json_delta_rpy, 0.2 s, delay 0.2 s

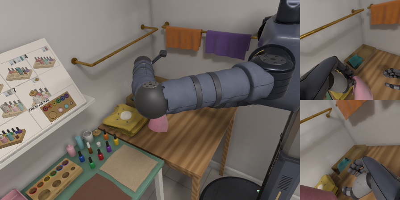R 456 -83 170, 86 36 -36, 39 -92 0, 40, tips 15 19 125, 21 74 125, 4 75 125, -13 75 122, -27 77 109. L 541 57 333, -17 -34 -92, -83 56 -5, 0, tips 16 -39 124, 23 -52 126, 6 -49 125, -13 -47 122, -27 -48 109. Base. Camera 95 819 858, 43 -70 -58, -88 -47 -8

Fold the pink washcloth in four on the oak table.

{"right": {"position": {"x": 1.8, "y": 4.0, "z": 0.2}, "rotation": {"roll": 0.0, "pitch": 0.1, "yaw": 0.8}, "grip": 0.43}, "left": {"position": {"x": -6.0, "y": 9.1, "z": -0.2}, "rotation": {"roll": 0.0, "pitch": 0.0, "yaw": -6.7}}}
